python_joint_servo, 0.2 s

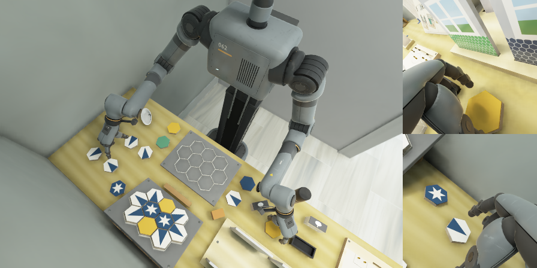R joints 8 34 -14 106 21 -69 23, 583 -298 1029, 0 0 -100, 100 1 0, 71, tips 17 -13 122, 29 105 123, 6 44 75, -13 40 67. L joints -13 21 2 105 -12 -76 67, 428 480 947, 0 -1 -100, -44 -90 1, 53, tips 17 0 123, 28 -93 125, 6 -44 75, -13 -40 67. Torso joints 849. Base. Camera 649 210 1845, -39 -26 -89, -60 80 3
right.servo_j([0.139, 0.589, -0.240, 1.852, 0.373, -1.198, 0.406])
right.gripper.move(0.071)
right.move_thumb(0.017, -0.013, 0.122)
right.move_index(0.029, 0.105, 0.123)
right.move_middle(0.006, 0.044, 0.075)
right.move_ring(-0.013, 0.040, 0.067)
left.servo_j([-0.235, 0.373, 0.038, 1.835, -0.202, -1.329, 1.174])
left.gripper.move(0.053)
left.move_thumb(0.017, 0.000, 0.123)
left.move_index(0.028, -0.093, 0.125)
left.move_middle(0.006, -0.044, 0.075)
left.move_ring(-0.013, -0.040, 0.067)
torso.move(0.849)
base.move(0.000, 0.000, 0.000)

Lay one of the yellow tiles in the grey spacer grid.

right.servo_j([0.141, 0.588, -0.241, 1.851, 0.372, -1.198, 0.407])
left.servo_j([-0.236, 0.371, 0.032, 1.814, -0.204, -1.305, 1.176])
left.gripper.move(0.052)
left.move_index(0.027, -0.093, 0.125)
